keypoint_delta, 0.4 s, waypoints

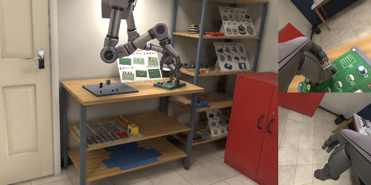R 178 281 1499, -21 98 -5, 98 21 -1, 60, tips 15 9 125, 24 84 126, 5 84 125, -14 85 122, -36 84 110. L 318 502 2191, 2 100 -4, -75 4 66, 24, tips 15 -28 124, 22 -66 125, 5 -67 125, -11 -40 66, -27 -38 59. Base. Camera 564, 2 27 96, 100 -6 0

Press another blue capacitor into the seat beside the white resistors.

R500500501496499500505501500t500500500i500500500m500499500r500501500l500500500 L500464501504501495496501503t500500500i500502500m500501501r500500500l500500501
